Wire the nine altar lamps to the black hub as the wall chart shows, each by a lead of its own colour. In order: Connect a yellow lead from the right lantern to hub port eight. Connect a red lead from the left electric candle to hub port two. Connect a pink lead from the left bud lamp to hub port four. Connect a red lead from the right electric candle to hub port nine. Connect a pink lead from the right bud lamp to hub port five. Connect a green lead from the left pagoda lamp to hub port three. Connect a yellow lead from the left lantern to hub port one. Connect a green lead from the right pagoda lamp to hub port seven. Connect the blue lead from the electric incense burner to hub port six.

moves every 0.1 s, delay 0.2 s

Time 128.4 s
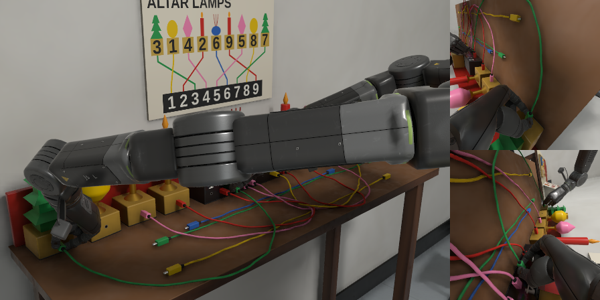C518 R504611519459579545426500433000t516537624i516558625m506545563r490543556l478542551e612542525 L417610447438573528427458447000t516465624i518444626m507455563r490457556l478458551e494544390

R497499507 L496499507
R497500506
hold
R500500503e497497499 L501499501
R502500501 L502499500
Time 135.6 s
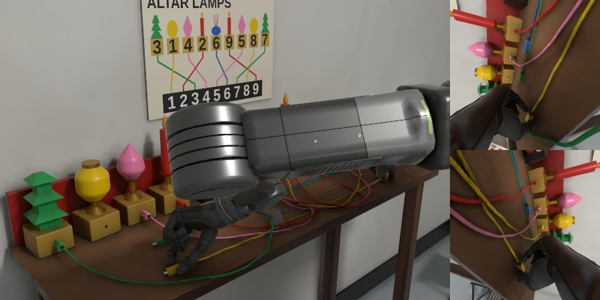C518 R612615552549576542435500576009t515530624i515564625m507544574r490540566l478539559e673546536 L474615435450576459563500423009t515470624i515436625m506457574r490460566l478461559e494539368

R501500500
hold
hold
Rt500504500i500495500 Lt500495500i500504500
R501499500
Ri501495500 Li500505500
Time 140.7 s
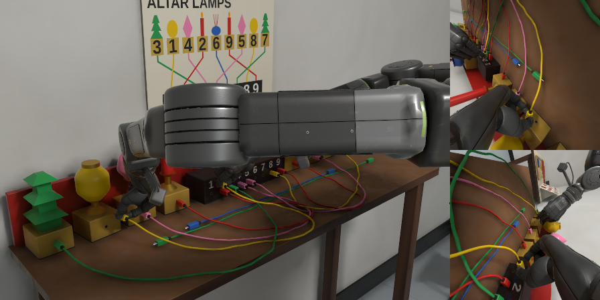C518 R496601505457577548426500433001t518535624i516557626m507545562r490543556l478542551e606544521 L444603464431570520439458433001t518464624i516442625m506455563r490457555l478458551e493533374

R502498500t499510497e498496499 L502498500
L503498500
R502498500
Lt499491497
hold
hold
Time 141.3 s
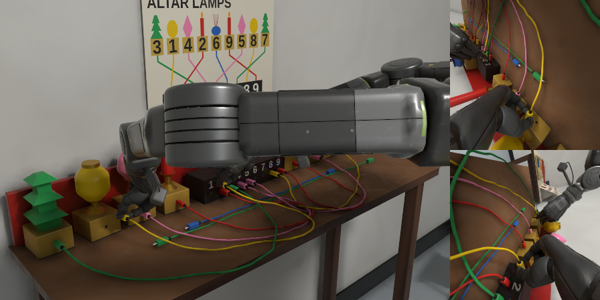C518 R496601505457576548426500433001t517535624i516558626m507545562r490543556l478542551e606543521 L445603464431570520439458433001t517464624i516442625m506455563r490457555l478458551e493533374

hold
hold
R502506500499495499500 L498504498498504499500
R501513500498491499500 L495510496496508497500
R500518502498490499500 L492515495496509496500
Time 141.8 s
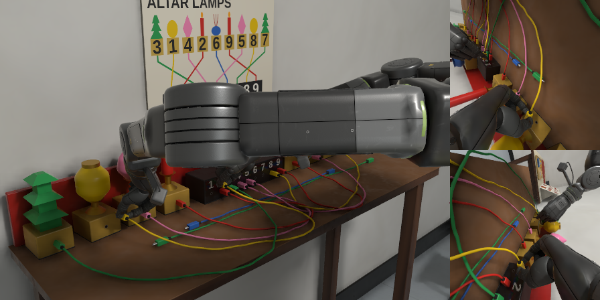C518 R496601505457577548426500433001t517535624i516558626m507545562r490543556l478542551e606543521 L445603464431570520439458433001t516464624i516442625m506455563r490457555l478458551e493533374

R498518502499493499500t499510497i502489496 L490515497497507497500
R498515504500496499500 L490512499
R497509505500498500500 L492508502499502500500
R498504505
L499500501
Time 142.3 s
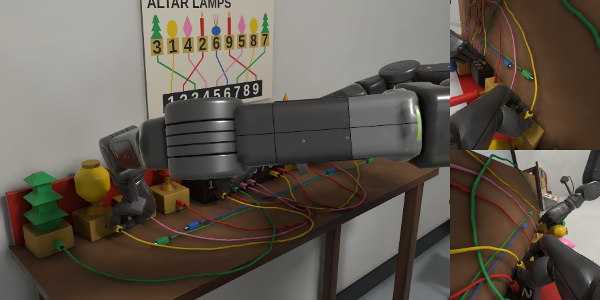C518 R495609506453578541434500425001t515535624i516557625m507545562r490543556l478542551e605545519 L440609463436574523430458442001t516464624i516442625m506455563r490457555l478458551e493538379

L501498500
hold
hold
R502499501 L500498500
R502499502
R502499503 L499498501
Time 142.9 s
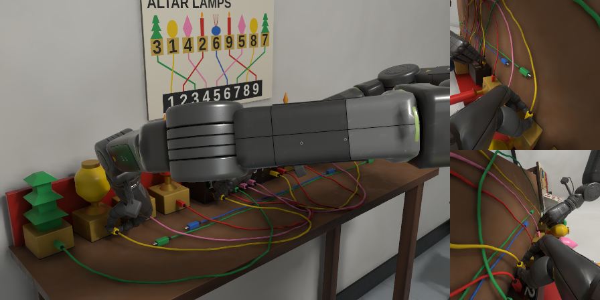C518 R494610507453578541434500424001t515535624i516557625m507545562r490543556l478542551e604546519 L439610463436574524430458443001t516464624i516442625m506455563r490457555l478458551e493539380

R500499503 L499499502
R499498502 L499499502
R499498501 L499498502
L500498501
Lt499491497i501510496
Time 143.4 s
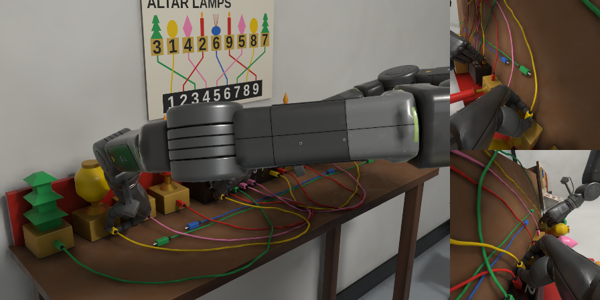C518 R494610508453578541434500424001t515535624i516557625m507545562r490543556l478542551e604547518 L438610464436574523430458443001t516464624i516442625m506455563r490457555l478458551e493539381

R501499500 Lt499488496i502513495
Lt499491497i501510497
Lt500489496i502511496
R500499500t502512496i502488496 Lt500483494i503517494r500500501
Rt502513496 L500498501t501480492i504521491
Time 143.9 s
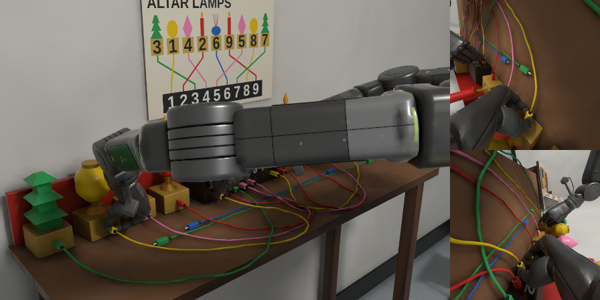C518 R494610508453578541434500424001t515535624i516557625m507545562r490543556l478542551e604547518 L438610464436574523430458443001t516464624i516442625m506455563r490457555l478458551e493539381

R499499501 L499499502t500487496i502513495r500500499
R499499502 L499499502i502514495r500500499
R499499503t501514495i502486495 L498499503t500484494i503516493
R499499504t501517494i503483493 L498499503t500481493i503519492
R499499505t501520492i503480491 L497499504t501478491i504522490
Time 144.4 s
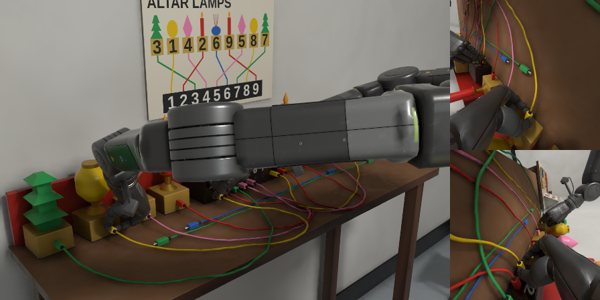C518 R493610508453578541434500424001t516535624i516557626m507545562r490543556l478542551e604548517 L438610464436574523430458443000t516464624i516442625m506455563r490457556l478458551e493540382

R498500505t501522491i503477490 L497499504t501476490i504524489
R497499505t502525489i504475488 L496499505t501473488i505526487
R497499507t502527488i505473487 L495498505t501473488
R497499507i504472486 L496498505i505527487
R498500506 Lt501474488
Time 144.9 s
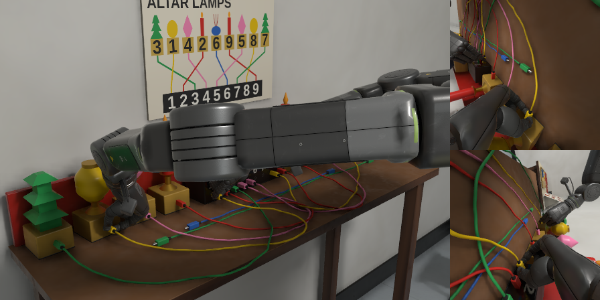C518 R492610509453578540435500424000t517536624i517557625m507545562r490543556l478542551e603549517 L437610465437574523430458443000t516463624i517443625m506455563r490457556l478458551e493540384

R500500504
R502500502 L499499501
R503499500 L501498500
R504499498e500493502 L502498498
R504499497 L503497498
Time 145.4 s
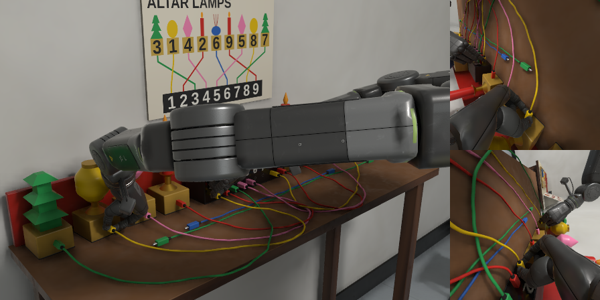C518 R492610509453578540435500424000t517537624i516557625m507545562r490543556l478542551e603549517 L437610465437574523430458443000t516463623i516442625m506455563r490457556l478458551e493540384

Rt501523490i505475488
Rt502525489i505473487 Lt500478490i505525488
Rt502526488i505472486 Lt499486495i503517493m500500499l500499499
Lt498490497i502513495
Ri505472486 Lt499490497
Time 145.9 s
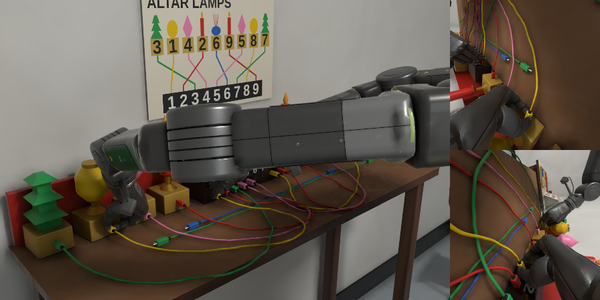C518 R492610509453578541434500425000t515537624i516557625m507545562r490543556l478542551e603547517 L437610465436574524430458443000t516463623i516442625m506455563r490457556l478458551e493540383

hold
Lt500487495i503514494l501501501
Lt500484494i503517493m500500501
Rt502520492i504478491 Lt500487496i502514495
Rt501507498i501492498 Lt500496499i500505499m500500501l500499500
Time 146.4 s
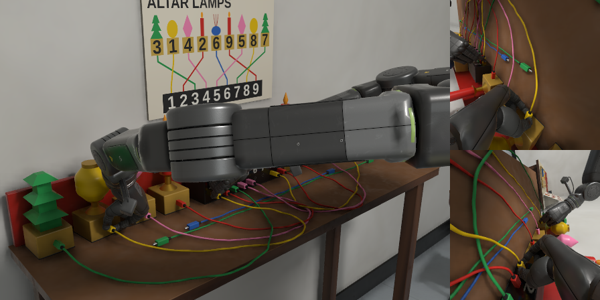C518 R492611509453578541434500425000t515537623i516557625m507545562r490543556l478542551e603547517 L437610465436573524430458443000t515464624i516442625m506455562r490457555l478458551e493540383

R503497498t500499500i500501500 L503497500t500501500i500499500m500500499
R502496498 Lt500502500i500499500m500500499l500499499
R502495498t500498499i500501499 L503495501t500502500i500499500
R502487498t500498500i500502500 L506488503t500503500i500498500e499492501
R505476499500501500500t500496500i499505500m500500502r500499501l500499501 L510478504500499500500t500504500i499497500m500500501l500500501e499485498
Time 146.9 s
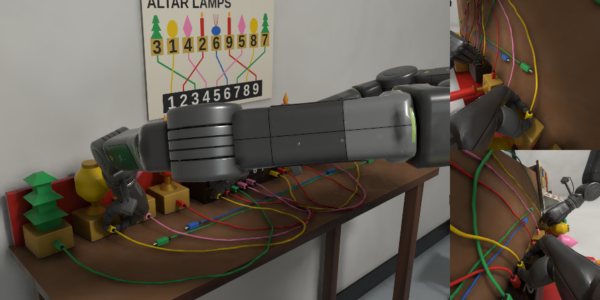C518 R492610509453578541434500425003t515534624i516559626m507545562r490543556l478542551e603547517 L437610465436573524430458443003t515466624i516440626m506455562r490457555l478457550e493540383

R515463498500504500500t500496501m500497504r500499502l501497503 L516465496501496500500m500500502r500501502l500501501
R527455497500508500500m500500505r500498506l501497504 L522456486502493500500m500500504r500503503l500501503
R540460498500513500500i500501500m500498505r500499504l501499505 L527458475504488500500i500499500m500501508r500501505l501502504
R547467500500517500500m499500507r501497504l500500504 L530465471505485500500m500501505r500503505l501502506
R552474506500521500500m499500505r500498503 L529473471506482500500r500501506l501501503
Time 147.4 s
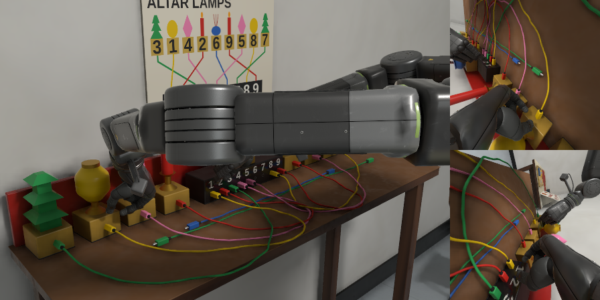C518 R499596508456578544430500429009t514530624i515564626m507544566r490541560l478539554e610533524 L443597463435573521434459438009t515470624i515436626m506455565r490459558l477458552e493530372

R557481519500526500500m499501504r500499503l500500502 L523481479507478501500m500500502
R564489533500530500500m500500502r500500502 L517489488508473501500r500499504l500500502e506494480
R567496544500532500500m500500502r500500502l501500502 L512495497508472500500m500500502r500500502e502496495
R567499549500531499500r500501502 L509497504509472500500m500500502r500500502e499498504
R566501552500530499500 L508499507509473500500m500500502l501500501
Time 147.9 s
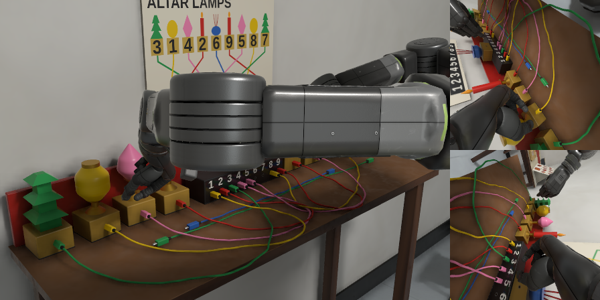C518 R526587516475578558408500461009t514529624i515564626m506543573r490539564l478539558e630532535 L454587451429571505460466415009t515470624i515436626m507456570r490460565l478460557e496526357

R565501553500529499500r500501501e547500510 L509500508509474501500m500500502
R564501554501528499500e546499507 L510499509508476501500m500500502
R564502555501528499500e545499504 L510499509508476501500l500501501
R564503556500527499500e546501502 L510500510508476501500
R563503555500526499500e543502499 L510500510508476501500
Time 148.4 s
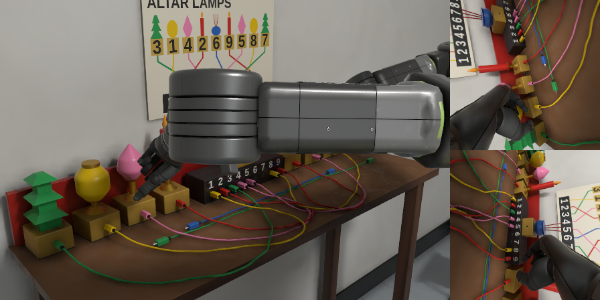C518 R557587540504577563400499507009t514529624i515564626m506543574r490540566l479539559e653533539 L457587454431571485499479402009t515470624i515436626m507457573r490460566l479460559e495527364

R563503556500526499500e541501497 L511502510507476501500
R563502556501527499500e538500496 L510501510507476501500
R562503557500527499500 L510502510507477501500
R559506555500526499500 L509505509507477500500
R552514549501524500500 L507514508507479500500
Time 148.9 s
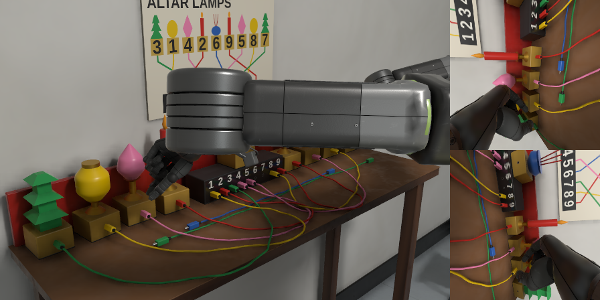C518 R588588566530577556412500548009t514529624i515564626m506543574r490540566l479539559e673533537 L462588458439573468537491408009t515470624i515436626m507457574r490460566l478461559e493529376

R541526539501519500500 L505526506505482501500e500512528
R529536527501514499500 L503536504504488501500e501516523
R519538518500509499500 L502538503503492501500e502518520
R511534510500506500500 L501534501502495500500
R508524506501504500500 L501525500501496500500
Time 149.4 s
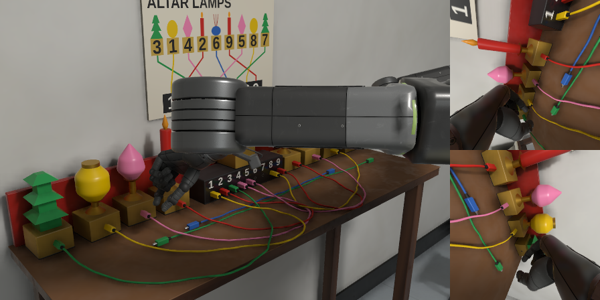C518 R609599586547577543432500574009t514529624i515564626m506543574r490540566l479539559e677538536 L465599461450576459562499422009t515470624i515436626m507457574r490460566l478461559e493536388

R504513502 L501513499
hold
L500499499
hold
hold
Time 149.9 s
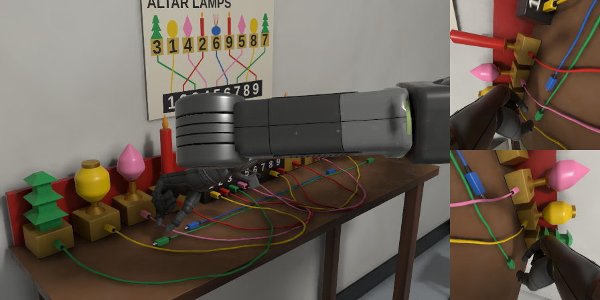C518 R612608588549577541436500577009t514529624i515564626m506543574r490540566l479539559e676540536 L466608462451577458566500425009t515470624i515436626m507457574r490460566l478461559e493539391

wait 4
L500499498
R499498499 L499500498
hold
hold
hold
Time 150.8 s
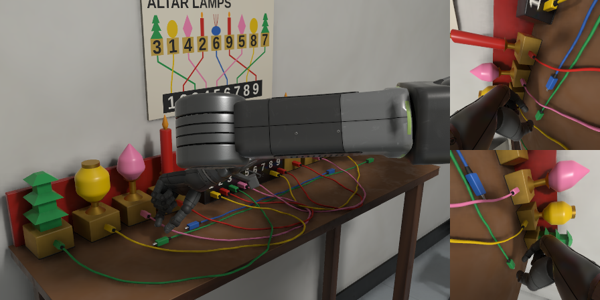C518 R611608588549577541436500577009t514529624i515564626m506543574r490540566l479539559e676540536 L465608462451577458566500424009t515470624i515436626m507457574r490460566l478461559e493539391

L505499503
L509499506
L512500509
L512501509
L511503509500501500500
L510505507
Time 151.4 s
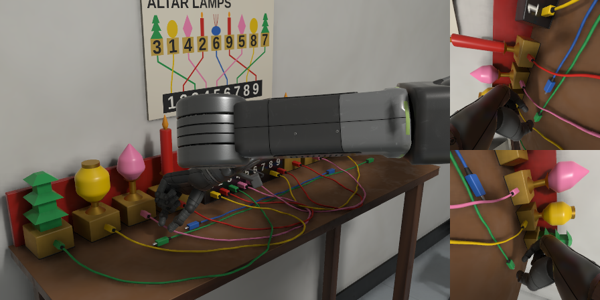C518 R611608588549577541436500577009t514529624i515564626m506543574r490540566l479539559e676540536 L468608464451577458566500424009t515470624i515436626m507457574r490460566l478461559e494540394

L505507503
L499509498
L494509494e500502499
R500500499 L492509492e499501496
R500507499500499500500 L491508491e499501494
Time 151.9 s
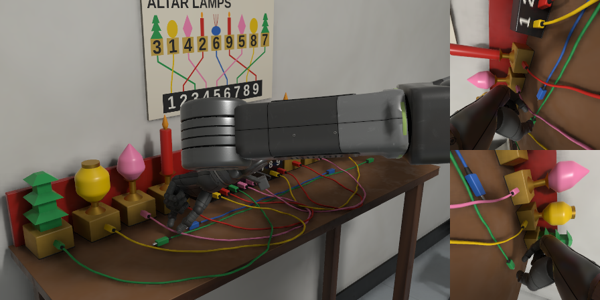C518 R612608588549577541436500577009t514529624i515564626m506543574r490540566l479539559e676540536 L471611466451576458565500424009t515470624i515436626m507457574r490460566l478461559e494542396

R499515500 L491507490e499502493
R499519500 L491505490
R499516500 L491503491
R501509499 L494501493i500502499
R500503499 L497500495
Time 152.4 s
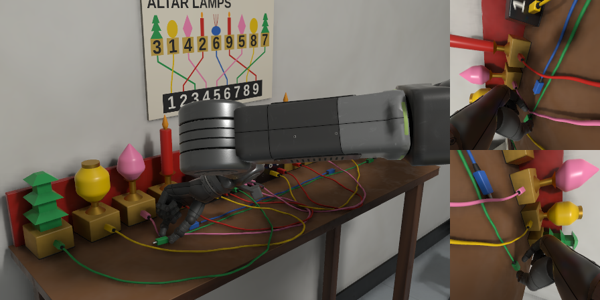C518 R611614588549577541435500576009t514529624i515564626m506543574r490540566l479539559e674543536 L466615463451577458565500424009t515470624i515435626m507457574r490460566l478461559e494543393

Li500502499
hold
Li500502500
R500499499t501505500i501494500 Lt500496500i500504500
hold
Rt501505500i501493500 L500500499i501505500
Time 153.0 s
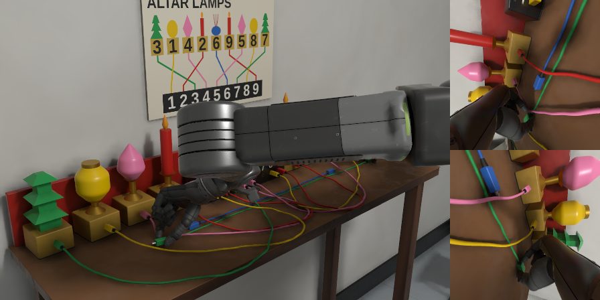C518 R611615588549577542435500576009t514529624i515564626m506543574r490540566l479539559e674544536 L465615461451577458565500424009t515470624i515436625m507457574r490460566l478461559e494543392

Rt500505500i501492499 Lt500496500i501506500
Rt500504500i501492499 Lt500496500i501506500
Rt500502499i501494498 Lt500501500i501507499
Rt501509497i502488496m500500498r500500498l500500499 Li501508499
Rt502517494i503482493m500500497r500500497l500500497 Lt501496499i501506498
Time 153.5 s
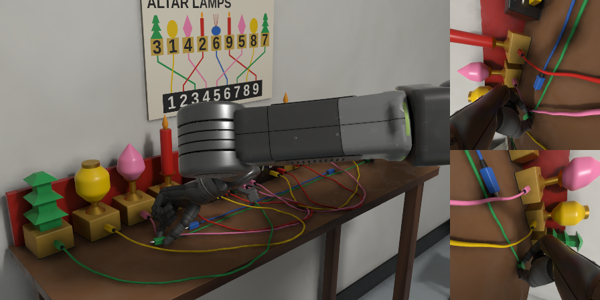C518 R611615588549577542435500576001t515535625i516558627m506543574r490540566l479539559e674544536 L465615461451577458565500424002t515465624i515439626m507457574r490460566l478461559e494543392

Rt502520492i503481492m500500497 Lt501488497i502512496m500500498r500499498l501500499
Rt502520493m500500497r500500497 Lt502481494i503517493m500500497r500500497l501500497
Rt502519493i504480492m500500497r500500497l501501498 Lt502480493i503519492m500500497
Rm500500497l501501498 Lm500500497r500500497l501500497
Rm500500497r500500497l501501498 Lm500500497r500500497l501499497
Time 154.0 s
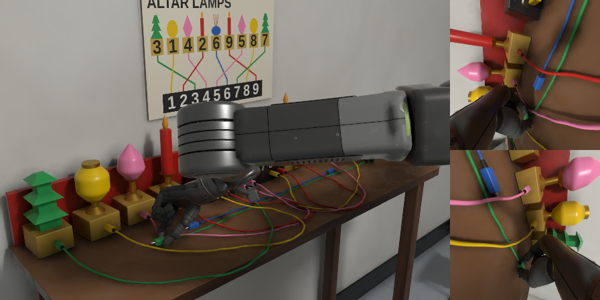C518 R611615588549577542435500576000t515536624i516557626m506544570r490540562l479540556e674544536 L465615461451576458565500424000t515465624i516443626m507456572r490460564l479461558e494543392

Rt504519493m500500497l500500498 Lt501487496i502513495m500500497r500500497
Rt507519493m500500497r500501497l500500498 Lt501492498i502509497m500500497r500500497l500500498
Lt501490497i502511496m500500497r500500497l500500498
R501505497t507514495m500500498l500500499 Lt501486496i502513495m500500497l500500498
R501504497t503505499i498495498m500500501r500500501 Lt502484495i503515494m500500497r500499498l500499498
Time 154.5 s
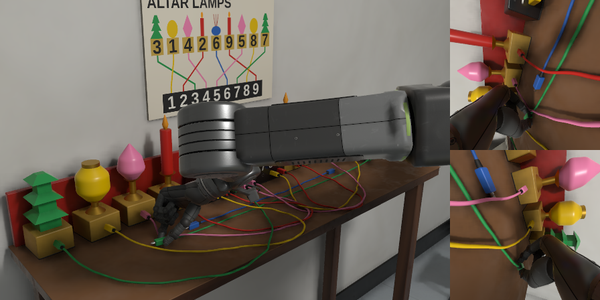C518 R611614589549576542436499576000t511537624i524553626m506544565r490540558l479541553e674543536 L465615461451577458565500424001t515465624i516443626m507456567r490460560l479460554e494543392

Rt500499500i500501500r500499501l500500501 Lt502482494i503517493
R501503497t500499500 Lt502481493i503519492m500499498r500499499l500499499
R501501498t500499500i501502500 Lr499499499l500499499
R501497498t500499499i501503500
R500492498t502496500i500509501m500500503r500500502l500500502 Lr500499499
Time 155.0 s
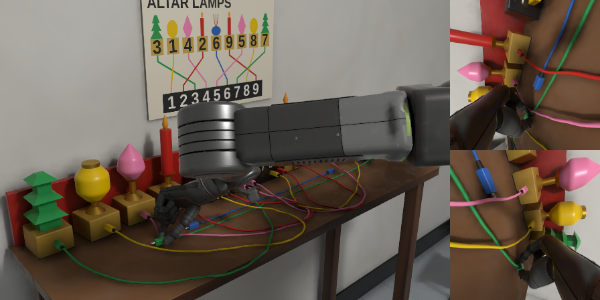C518 R611614589549576542435499576001t511533624i524554625m506544566r491540559l478541553e674543536 L465615461451577458565500424000t515465624i516443625m507456563r490459557l479459551e494543392

R500486498499499500500t503495500i495510500m500500505
R500484498t503497501i494507500m500500506r499501504e504491500
R501488498499500500500i494502500m500500505r500500504l500500502 Lr499499499
Rt501501500i497500500r500500504
Ri497499500r500500502l500500502 Lt502487495i503513495r499499499
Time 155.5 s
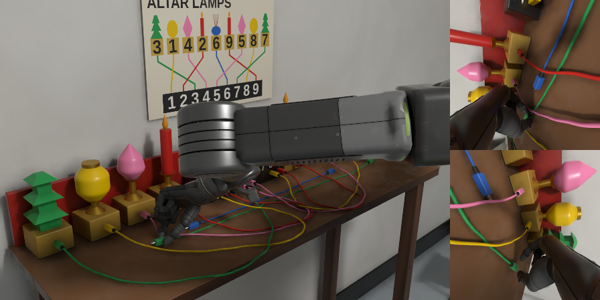C518 R611610588548577542435500576010t514529624i519564626m506543572r490540562l478541555e676541536 L465615461451576458565500424000t515465624i516443625m507455563r490458556l478459551e494543392

R500499500m500500501r500500502 Lt501488496i502511496
Rl500500501 Lt501486495i502513495
Lt502484495i502515494
Rl501499502 Lt502486496i502513495
Lt502484495i503515494
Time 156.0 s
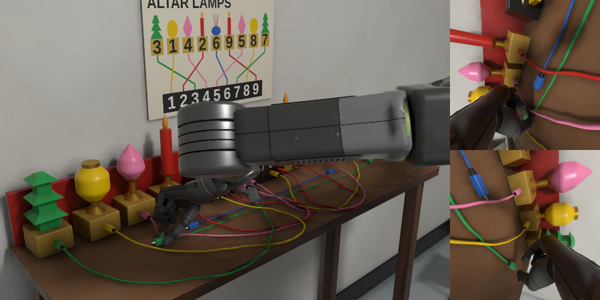C518 R611609588549577541435501576008t514530624i516564626m506543574r490540566l478540558e676541536 L465615461451576458565500424001t514465624i516443625m507455563r489457556l478459551e494543392

Lt502482494i503517493
Lt502481493i503519492
hold
R501499498500496500500 Lt502485495i503514495m500500499
R502500496501490500500 Lt501491497i501508497l500499500
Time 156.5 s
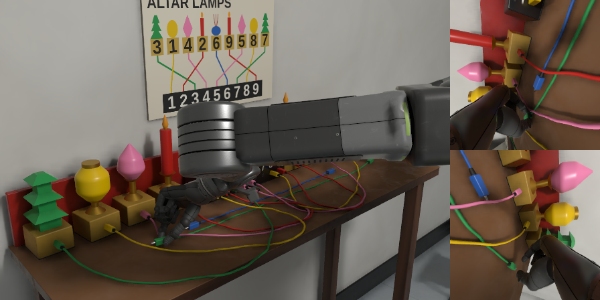C518 R611609588549577541435501576008t514530624i516564626m506543574r490540566l479539560e676541536 L465615461451577458565500424001t514465624i516443625m507455563r489457556l478459551e494543392

R502504495501485500500 Lt502490497i502509497
R503510495501485500500 Lt502488496i502512496
R502513496501489500500 Lt501491497i501509497
R501513497501494500500 Lt501490497i501510497
R500509498 Li501509497
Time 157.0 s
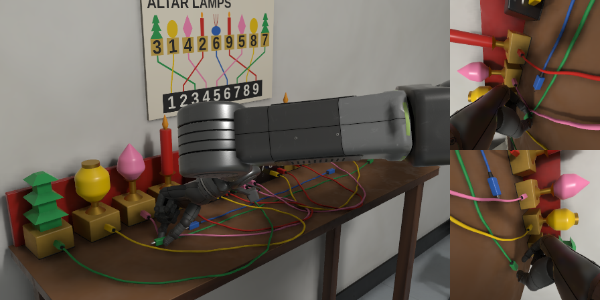C518 R612612587541577550423500563008t514530624i516564626m506543574r490540566l479539560e682541535 L465615461451576458565500424001t515465624i516443626m507455562r489457556l478458551e494543392

R500504499
Lt501489497i502511496
Lt501487496i502512495
Lt502485495i503514494
R500499499t501502501i500496500 Lt501490497i501509497
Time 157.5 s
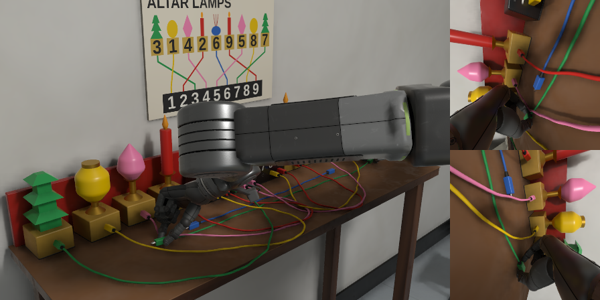C518 R612615587539576551421500561008t514530624i516564626m506543574r490540566l479539560e682542534 L465615461451577458565500424001t515465624i516443625m507455562r489457556l478458551e494543392

Rt500504500i500494500
Rt500505500i500494500 Lt501489497i501510497
Rt500506500i501493500
Ri501493500 Lt502488496i502512496
Rt501504499i501494498 Lt502486496i502514495
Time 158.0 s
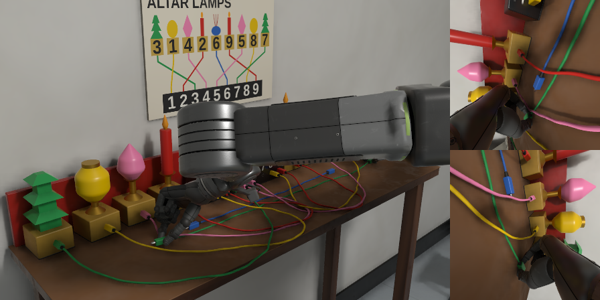C518 R612615587539576551421500561002t515534624i516559626m506543574r490540566l479539560e682542534 L465615461451577458565500424001t514465624i516443626m507455562r489457556l478458551e494543392

R500500500t501511496i502488495m500500497r500501498l500500498 Lt502488496i502512496
Rt502516493i503484492r500500497 Lt502486496i503513495
Rt501510496i502490496m500500497l501500497 Lt502484495i503515494
Rt501511496i502488496m500500497r500500497 Lt502482494i503517493
Rt501509497i501490496m500500497r500500497l501500498 Lt502481493i502519492
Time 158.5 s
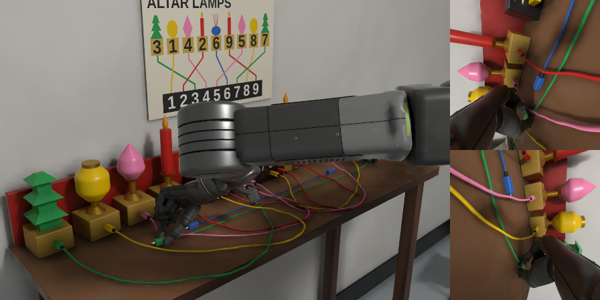C518 R611615587539576551421500561000t515535624i516557625m506544572r490540564l479540558e682542535 L465615461451576458565500424001t515465624i517443626m507455562r489457556l478458551e494543392

Rt502511497i502489496m500500497l500500498
Rt502513496i503487495m500500497r500500497l500500498 Lt502483494i503516494
Rt502515495i503485494m500500497l500500498 Lt502482494i503517493
R501496498t503522491i504478490m500500497r500500497l500501498 L505499503t503477491i504522490
R501491497t503523491m500500497r499501498l500501498 L512499510t503476490i504524489
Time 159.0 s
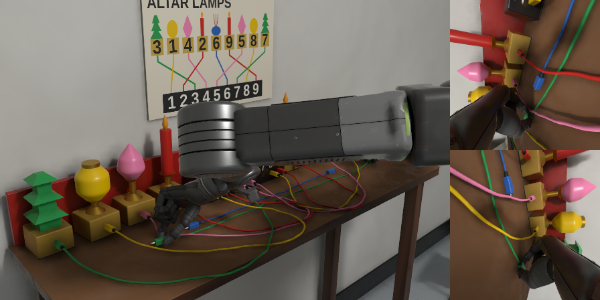C518 R611615587539576551421500561000t515535624i517557625m506544567r491540560l479540554e682542535 L465615461451576458565500424000t514465624i516443625m507455562r489457556l478458551e494543392

R502482498t503519493i503480492m500500497l500501498 L522494518502500498500
R503473497t502512496i502487495m500501498r499501498 L528488522505500494500t504476490i503524489
R504469496t502510497i502490496m500501498r500501499e510486498 L528478519510500489500e499490500
R504470495l500501499 L522467512516500482500t504484495i501518493
R510466492r500502499 L521455498515500483500t504490497i501512496r500499500
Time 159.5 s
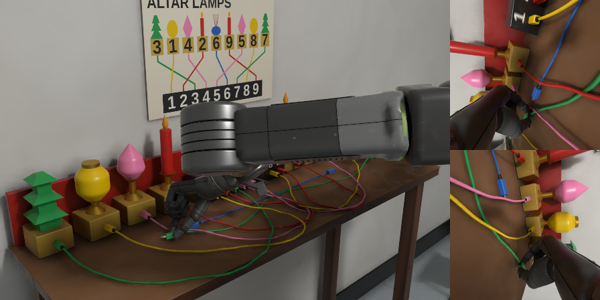C518 R612609586539576551421500561001t515535624i516556625m506544563r490541557l479541552e685539534 L473613468455580461565500424000t512463624i518443626m507455562r489457556l478458551e494542396

R520456485 L528445485508500491500t504488496i501513495
R533448479500499499500 L538440473498501502500t503489497e498473482
R543447475t502513496i502487496 L545442464493501508500t503486496i502515495e500471491
R549450474499498499500t502515495i502485494 L548446459490502511500t503483494i503517493e501473497
R551451472500498499500t502517494i503482493 L549450456489502512500t503481493i503519492e502471502
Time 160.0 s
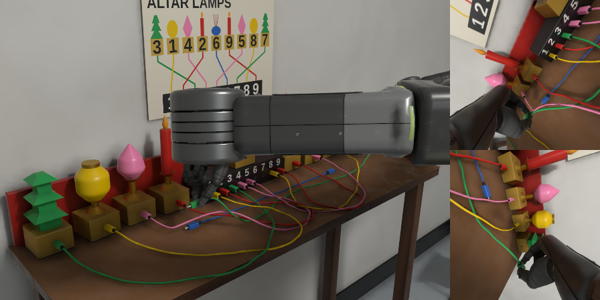C518 R621589580539576552420500560001t515535624i516557625m506545562r490543556l478542551e700534527 L487591464466590472564501423001t514465624i516443626m507455562r490457556l478458551e493531385

R545458477500494498500t502519493i503479491 L549458468490507512500t503479492i503522490e505464516
R532469485500488495500t502521492i504478490e527504475 L549468491492513510500t503477491i503524489e508460530
R516483497500480492500t502522491i501476489e523506475 L547482519494522506500t503476490i505525488e510470541
R500492508500474491500t504522491 L543491543496528503500e510483543
R491499514500471491500t505520492i503479491 L539499556498532501500e510492540
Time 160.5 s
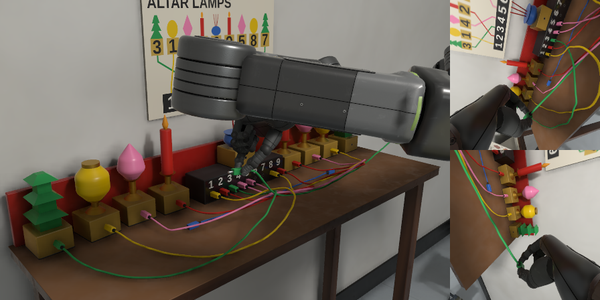C518 R640570570536575556414504551000t514536624i519556626m506545562r490543556l478542551e719535510 L510570452447578468554502416000t514464624i516443626m507455562r490457556l478458551e495516393

R486501516500471490500t505522491i504477489 L536501561500533500500
R485501516501470489500 L534501561500534499500
R484500517501470489500 L533501562501534499500
R484500518501470490500 L531501562501535500500e507503522
R483501520500470490500 L528501563501534500500e507504521
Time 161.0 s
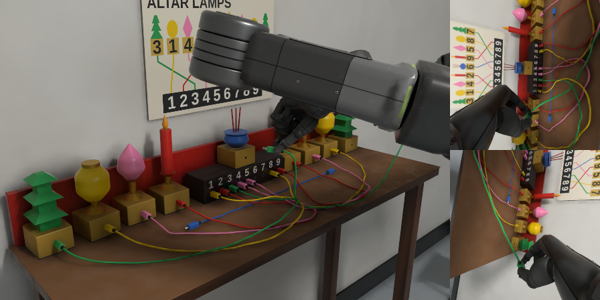C518 R635570577518570569402519507000t516536624i516557625m506545562r490543556l478542551e718534511 L528570479436577496505499400000t514464624i516443626m507455562r490457556l478458551e500515409

R481502523500469490500 L524502564501535500500e507505519
R478504525500469489500 L519504565501535499500e506509518
R474510529501471490500 L508510564501533499500e507512519
R471525533501475492500t502515495i503483494 L494524561501528499500e506516518
R471539533501481494500t501509497i502490496 L483539552501522499500
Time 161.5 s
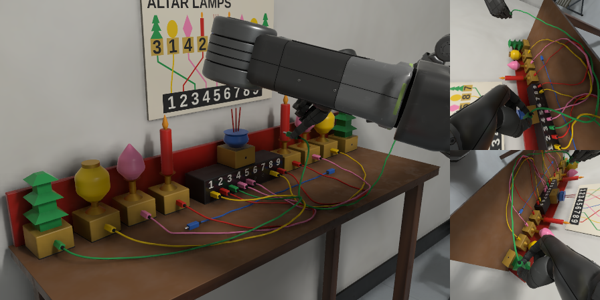C518 R626572588495569572415535460000t516536624i516557625m506545562r490543556l478542551e707532522 L541571511444577531451499413000t514464624i516443626m507455562r490457556l478458551e504517419

R475550528501487496500i502489496 L480549541502516500500
R481551521501492497500t500511496i502486494e468509516 L482551529502510500500
R486546516501495498500t500514495i502484494 L484546520501506500500
R489535512501496499500t501517494i503482493 L486536515501504500500
R492527508t501519493i504480492 L489527511
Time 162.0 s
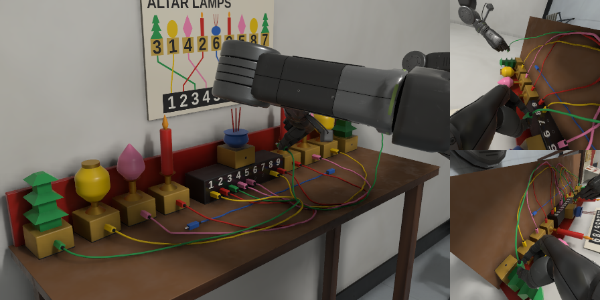C518 R613592602482570569431541441001t516535624i516557625m506545562r490543556l478542551e689535532 L535591533455577546428500430000t513464624i516443626m507455562r490457556l478458551e507529428

R494518505501499500500t501517494i503482493 L493519506501502500500t503479492i504521491
Rt500509497i501489496 L496509502t502486496i502515495
Lt502489497i502512496
hold
hold
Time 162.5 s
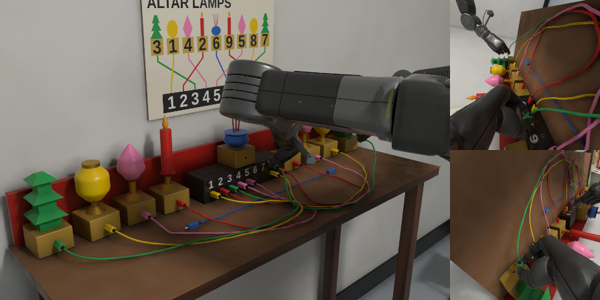C518 R610603606481570569433542439001t516535624i516557626m506545562r490543556l478542551e684538534 L532601537457577548426500433000t513464624i516443626m507455562r490457556l478458551e509534431

hold
hold
hold
hold
hold
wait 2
